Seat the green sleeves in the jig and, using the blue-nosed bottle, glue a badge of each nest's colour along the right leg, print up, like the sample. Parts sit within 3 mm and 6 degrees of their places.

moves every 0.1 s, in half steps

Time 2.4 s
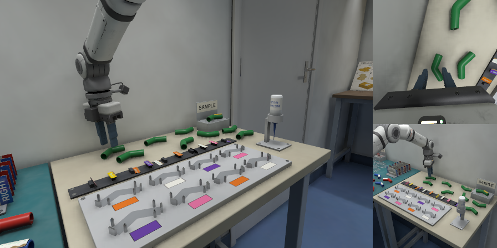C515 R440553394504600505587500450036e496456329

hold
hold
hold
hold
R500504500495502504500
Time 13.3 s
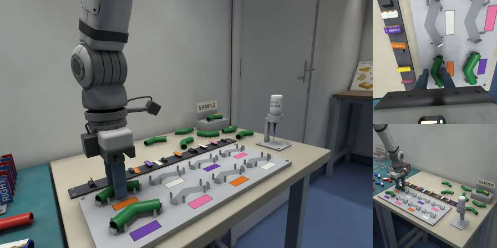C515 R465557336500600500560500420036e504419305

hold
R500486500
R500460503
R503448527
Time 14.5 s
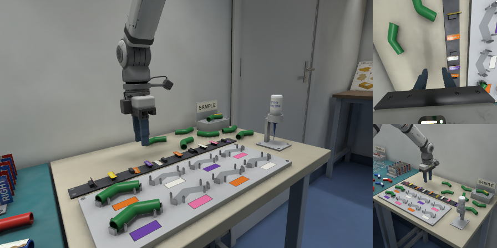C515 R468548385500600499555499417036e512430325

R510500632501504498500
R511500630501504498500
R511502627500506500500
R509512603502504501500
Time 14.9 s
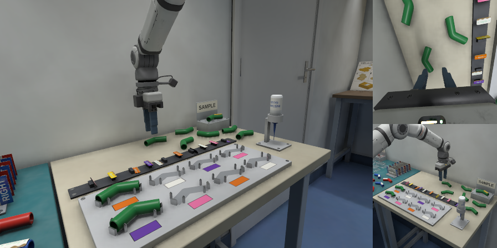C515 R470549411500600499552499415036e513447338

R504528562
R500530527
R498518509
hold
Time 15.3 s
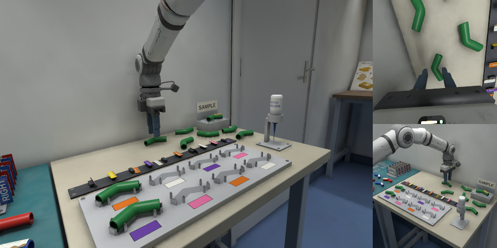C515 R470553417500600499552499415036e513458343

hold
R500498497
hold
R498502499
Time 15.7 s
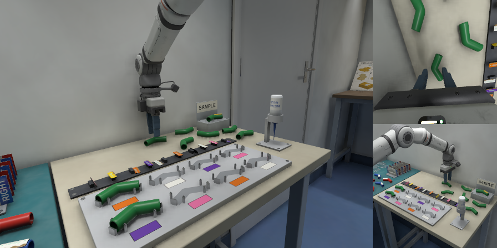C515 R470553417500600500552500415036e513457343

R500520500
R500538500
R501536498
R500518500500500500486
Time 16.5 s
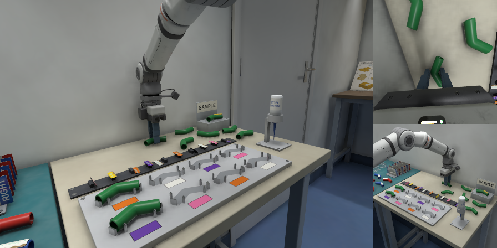C515 R470560417500600499552499415026e512461344

hold
R501494498
R503474492
R507452480
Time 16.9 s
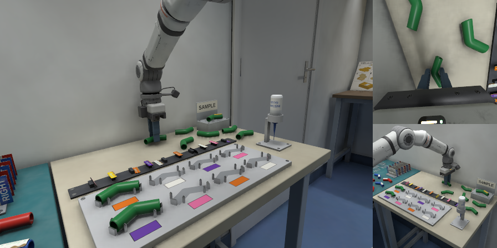C515 R471557416500600499552499415023e513460343

R516446447
R530456413500498500500
R539474387500496500500
R541490376500496500500
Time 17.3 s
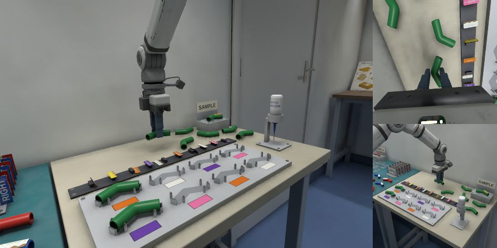C515 R476549401500600500553500416023e516439335

R541500374498496499500
R544500373498496499500
R544500373498496499500
R544500373498496499500
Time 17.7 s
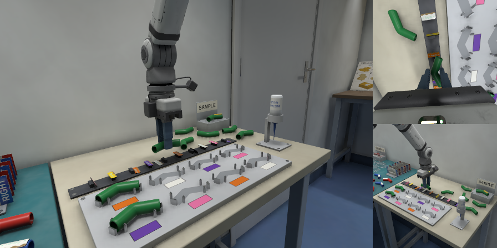C515 R486549372500600500556500417023e519422322

R541500374498496499500
R541500374500496500500
R542500375499496502500
R541502381497496500500
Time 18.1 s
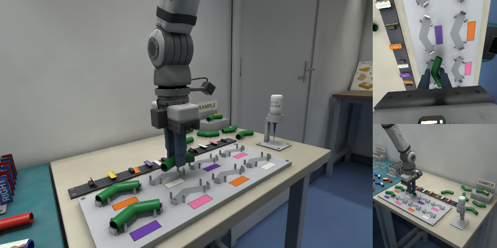C515 R494549347499600500558501419023e523411311

R534510403498496499500
R524518431
R512522464
R504520488
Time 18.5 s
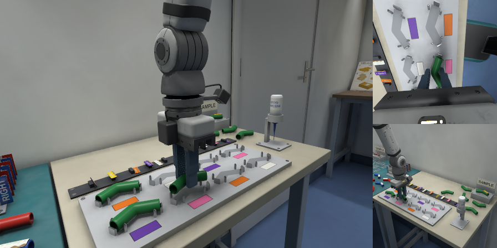C515 R498552335500600500560500420023e523408306

R500520500
R499520502
R500516500
R499510502
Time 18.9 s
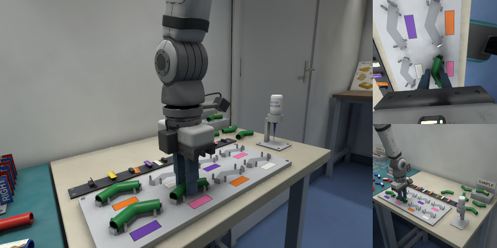C515 R498556335500600500560500420023e521411308

hold
hold
R500502500500500500513
hold
hold
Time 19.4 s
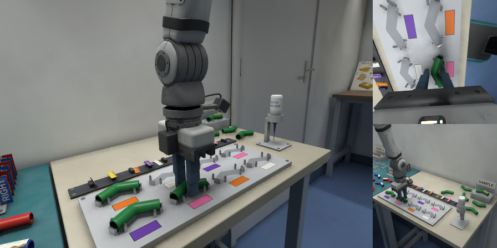C515 R498557335500600500560500420033e520411309

hold
R500494500
R500470503
R501448513500496500500
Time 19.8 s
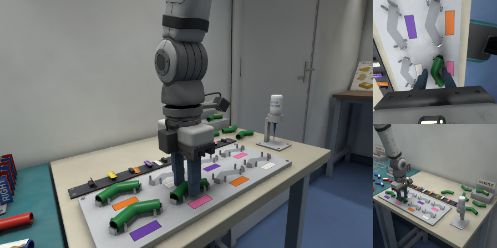C515 R498555335500600500560500420036e521410307

R500450554500488500500
R498472600500478500500
R497494632500472500500
R497500639500468500500
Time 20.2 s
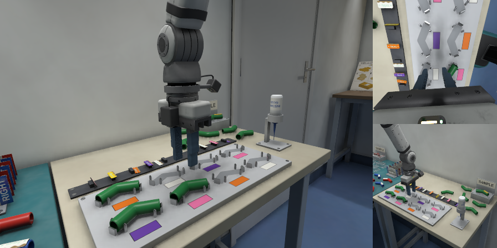C515 R498548352500600499570500428036e526410311

R497500639500468500500
R497500639500468500500
R497500639501468498500
R497500639503468500500
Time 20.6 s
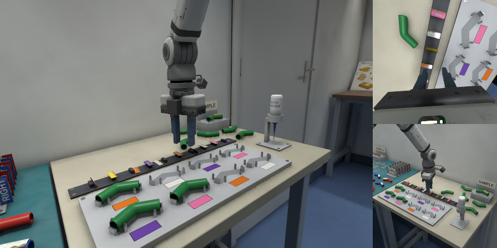C515 R497548380500600499584499446036e526421325

R496500636502470501500
R496504626502472501500
R498520590501480498500
R497534548501488498500
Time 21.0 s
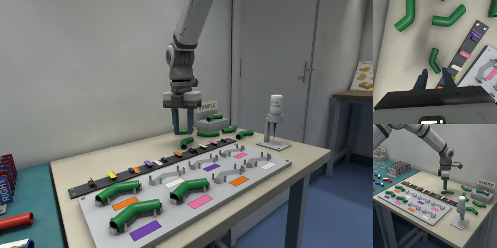C515 R496550405500600499593499463036e526435337

R498528516
R499510504502500501500
hold
hold
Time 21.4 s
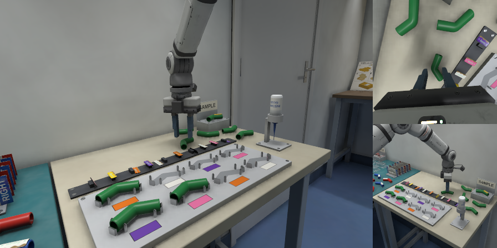C515 R496553407500600499593500464036e526439339

hold
R500520500
R500538500
R500538500
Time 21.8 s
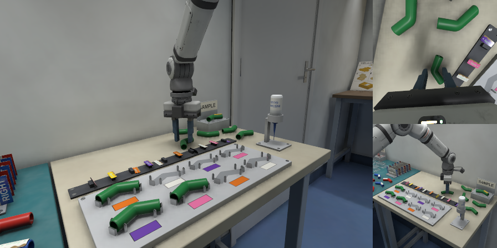C515 R496558407500600499593500464036e525441341

R500520500500500500486
hold
hold
hold
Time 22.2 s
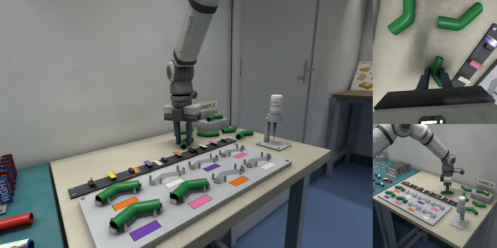C515 R496560407500600499593500464025e525442341

R500500500
hold
R498496499500500500497
R498476493500502500500
R497454480500504500500
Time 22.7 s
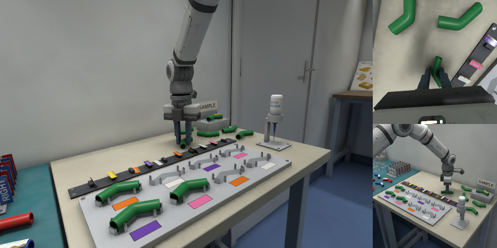C515 R495558407500600499593499464023e525441341

R492446450502514501500
R485456412500524500500
R479474387500532500500
R476490378500536500500
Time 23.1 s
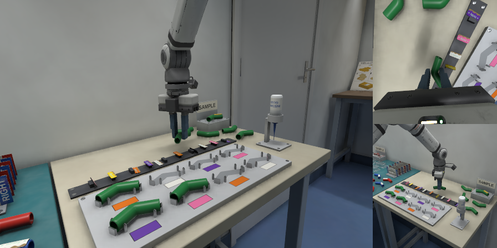C515 R493549392500600500587500451023e524428331

R478500375500538500500
R476500373498538499500
R478500375497536500500
R478502382499534502500
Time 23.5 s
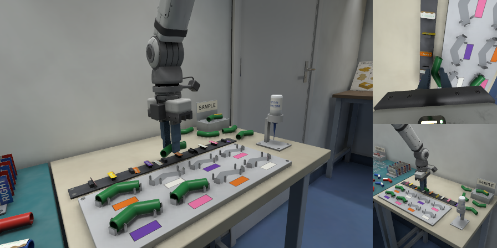C515 R489549369500600500573500432023e521418318

R483510405499528502500
R487518433500520500500
R495522466498510499500
R498520489
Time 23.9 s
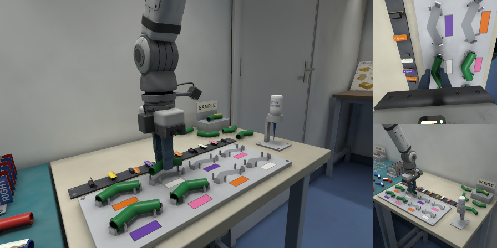C515 R486552351500600500560500420023e518415312

R500518500
R500520500
R500516500
R500510500
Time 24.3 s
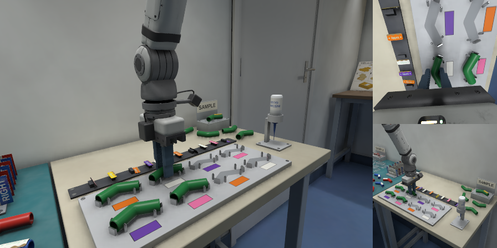C515 R486556351500600500560499420023e516418314

hold
hold
R500502500500500500513
hold
hold
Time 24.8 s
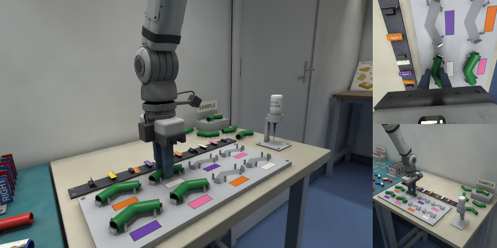C515 R486556351500600500560500420028e516418315

hold
hold
hold
R500486500
R500462500
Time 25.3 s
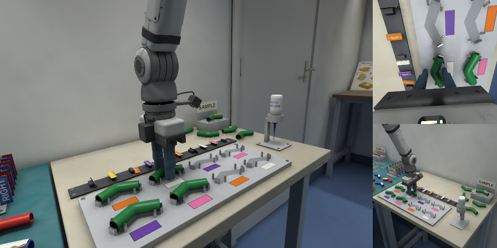C515 R486557351500600500560499420036e516417314

R503450522
R508460563500502503500
R514480602500506503500
R517492619500506503500
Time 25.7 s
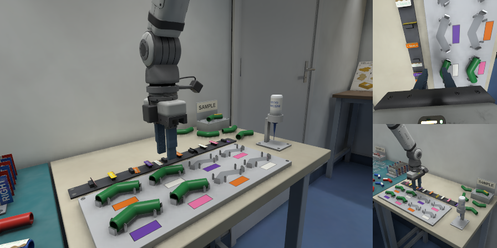C515 R487548362499600500558500419036e521416316

R517498622500504503500
R516498623502504504500
R516500626502506504500
R518500625502506504500
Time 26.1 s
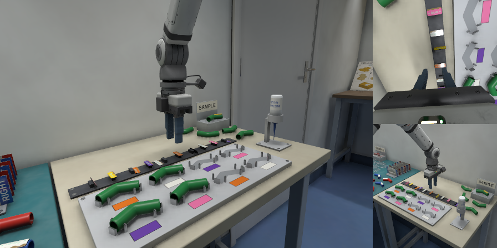C515 R490548388497600500556502417036e524425328

R518500625502506504500
R518500625502504504500
R516500623502504504500
R516500623502506504500
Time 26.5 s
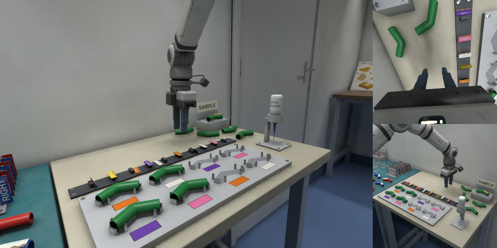C515 R493548410494600500553503415036e527439340

R514500622502506504500
R515500621502504504500
R512510596500504503500
R507528558
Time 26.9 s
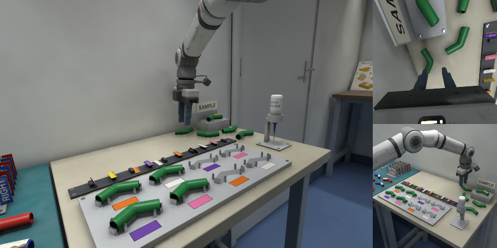C515 R496549436492600500550505413036e530462352

R502530524
R500516507
hold
R500498500502500501500
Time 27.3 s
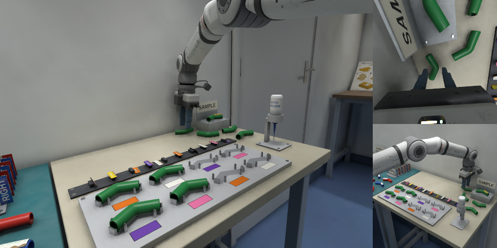C515 R497553439491600501549505413036e530469354

hold
hold
R500520500505500494500
R500540500507500488500
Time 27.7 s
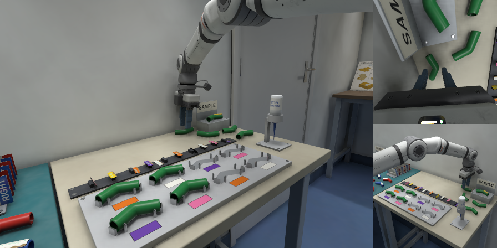C515 R497553439491600501549506413036e530468353

R500538500506500489500
R500520503504500495486
hold
hold
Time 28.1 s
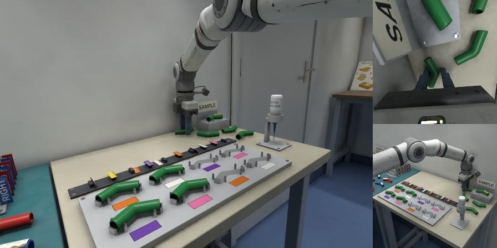C515 R497560439497600505549506413027e528471353

hold
R501496498500498500500
R502474494500494500500
R502454487500486500500
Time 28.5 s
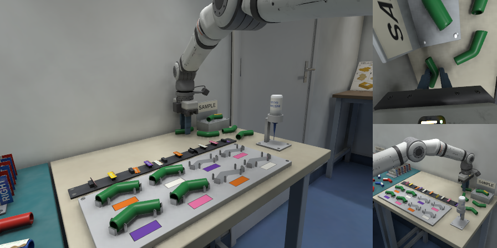C515 R497558439497600505551506414023e528469353

R508446462500460497500
R516456435499432494500
R521474414499412494500
R523490408499406494500
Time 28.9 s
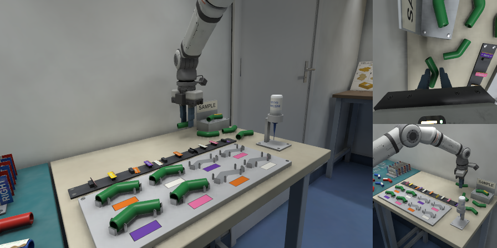C515 R500550428498600504581504442023e529450347

R524500406498402493500
R524500406498400493500
R524498406496400495500
R524498406495400496500
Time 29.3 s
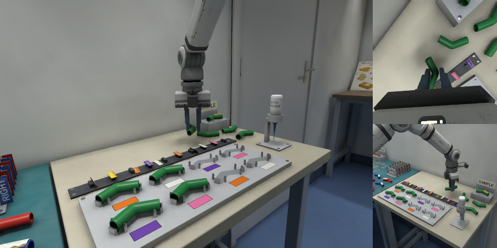C515 R505549409499600502600500507023e531434338

R523500405495400496500
R523500405497400498500
R523500405497400498500
R523500408495400496500
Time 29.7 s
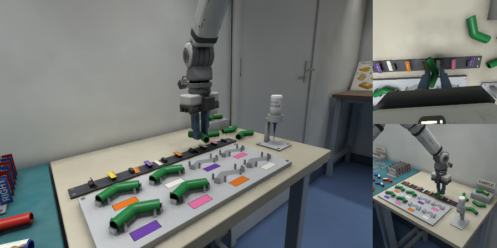C515 R510549390500600500572500569023e533423330

R523500408494400498500
R523500408496400499500
R524500406494400501500
R523500405493402500500
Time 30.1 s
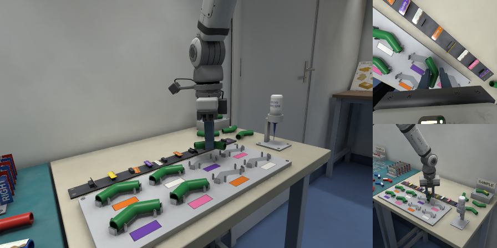C515 R514549371502600498510502599023e534415322

R522500407493404500500
R521502414494408501500
R518508431496426502500
R513518452496448502500
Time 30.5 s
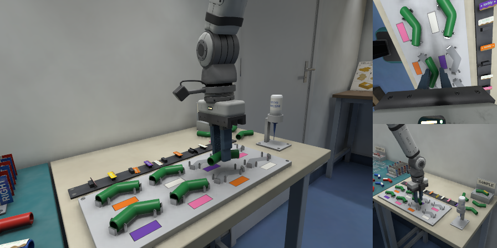C515 R519550354503600496450506587023e535410316

R506520475497472500500
R502520491
R500518500
R499520502
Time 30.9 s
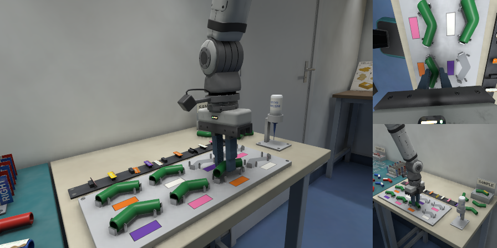C515 R520554350504600495440506580023e534411317

R500516500
R500510500
hold
hold
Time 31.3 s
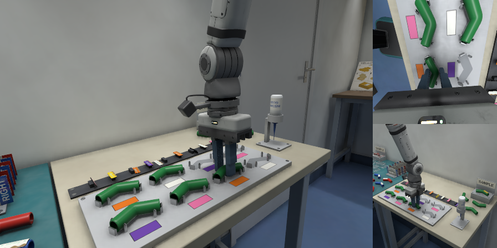C515 R520556351504600495440506580023e533413319

R500502500500500500513
hold
hold
hold
hold
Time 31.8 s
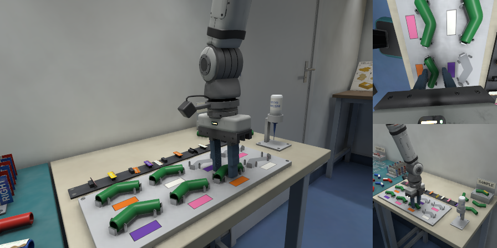C515 R520557351504600495440506580036e533413319

hold
R500494500
R499472504500502500500
R501450513500504500500
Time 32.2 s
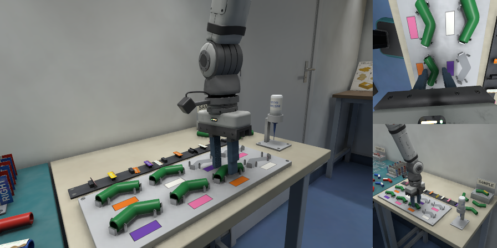C515 R519555351504600495440507580036e534412318

R501438543502514501500
R500446574503524500500
R498466608503532500500
R496488624503536500500
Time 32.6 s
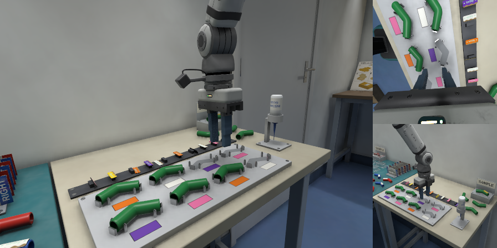C515 R519544367503600496456505589036e538410317

R498500630503540500500
R498500630504540501500
R498500630504540501500
R497500632504540501500
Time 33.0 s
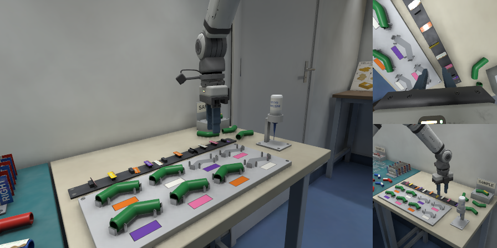C515 R518544394502600497482503598036e538420329

R497500632504540501500
R497502629504540501500
R498512618503536502500
R498528600503530502500
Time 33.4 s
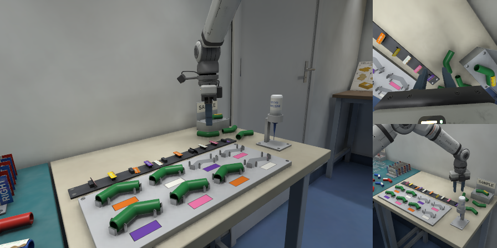C515 R518546419500600498509502600036e538436342

R499540566503520502500
R500544534503512500500
R500530510
hold
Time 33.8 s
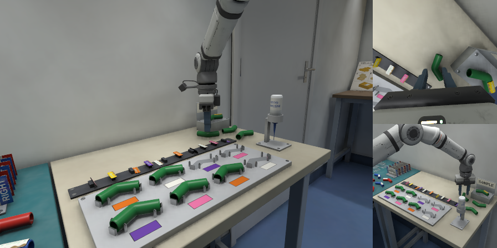C515 R518553426500600499517501599036e538448348

hold
hold
hold
R500520500
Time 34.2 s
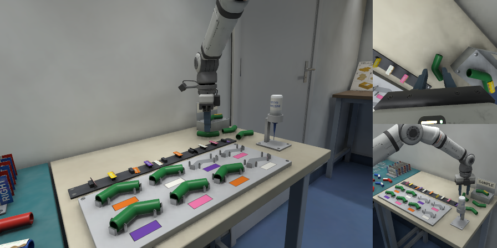C515 R517553426500600500516500599036e538447348

R502538501
R502540501
R502522501500498500486
hold
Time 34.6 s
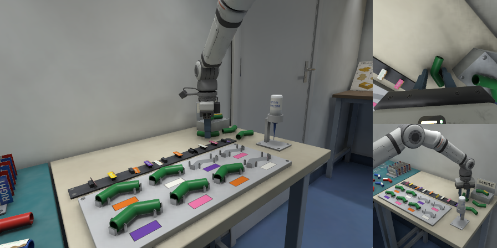C515 R518560426500600500516500599036e537451350

hold
hold
hold
hold
R498496499500502500500
